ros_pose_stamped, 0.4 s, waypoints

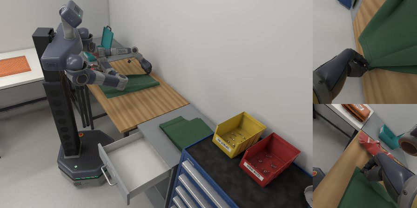R 141 288 838, 0 0 -100, -38 93 0, 0, tips 10 54 118, 18 54 124, 2 62 127, -13 52 122, -27 54 109. L 578 364 833, 31 21 -93, -56 83 0, 0, tips 15 -48 122, 23 -58 127, 5 -51 123, -12 -49 122, -28 -50 109. Base. Camera 309 -1314 1857, 17 75 -63, 98 -16 8
right_pose: {position: {x: 0.1413, y: 0.2876, z: 0.8378}, orientation: {x: 0.191, y: -0.982, z: 0.000, w: 0.000}}
right_gripper: {position: 0.0000}
right_thumb: {thumb_x: 0.0100, thumb_y: 0.0536, thumb_z: 0.1182}
right_index: {index_x: 0.0179, index_y: 0.0535, index_z: 0.1240}
right_middle: {middle_x: 0.0015, middle_y: 0.0620, middle_z: 0.1270}
right_ring: {ring_x: -0.0125, ring_y: 0.0519, ring_z: 0.1219}
right_little: {little_x: -0.0272, little_y: 0.0540, little_z: 0.1090}
left_pose: {position: {x: 0.5783, y: 0.3644, z: 0.8328}, orientation: {x: -0.287, y: 0.939, z: 0.057, w: 0.183}}
left_gripper: {position: 0.0000}
left_thumb: {thumb_x: 0.0152, thumb_y: -0.0485, thumb_z: 0.1220}
left_index: {index_x: 0.0228, index_y: -0.0583, index_z: 0.1268}
left_middle: {middle_x: 0.0047, middle_y: -0.0507, middle_z: 0.1232}
left_ring: {ring_x: -0.0121, ring_y: -0.0488, ring_z: 0.1216}
left_little: {little_x: -0.0280, little_y: -0.0502, little_z: 0.1094}
base: {forward: 0.0000, left: 0.0000, turn_left: 0.000}

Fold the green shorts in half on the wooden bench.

right_pose: {position: {x: 0.1368, y: 0.2947, z: 0.8305}, orientation: {x: 0.191, y: -0.982, z: -0.001, w: 0.000}}
right_thumb: {thumb_x: 0.0201, thumb_y: 0.0764, thumb_z: 0.1041}
right_index: {index_x: 0.0199, index_y: 0.0363, index_z: 0.1156}
right_middle: {middle_x: 0.0044, middle_y: 0.0450, middle_z: 0.1190}
right_ring: {ring_x: -0.0125, ring_y: 0.0526, ring_z: 0.1219}
right_little: {little_x: -0.0270, little_y: 0.0540, little_z: 0.1090}
left_pose: {position: {x: 0.5764, y: 0.3707, z: 0.8271}, orientation: {x: -0.287, y: 0.939, z: 0.057, w: 0.182}}
left_thumb: {thumb_x: 0.0167, thumb_y: -0.0596, thumb_z: 0.1169}
left_index: {index_x: 0.0205, index_y: -0.0428, index_z: 0.1209}
left_middle: {middle_x: 0.0047, middle_y: -0.0498, middle_z: 0.1226}
left_ring: {ring_x: -0.0121, ring_y: -0.0487, ring_z: 0.1216}
left_little: {little_x: -0.0279, little_y: -0.0502, little_z: 0.1094}
base: {forward: 0.0000, left: -0.0001, turn_left: 0.000}
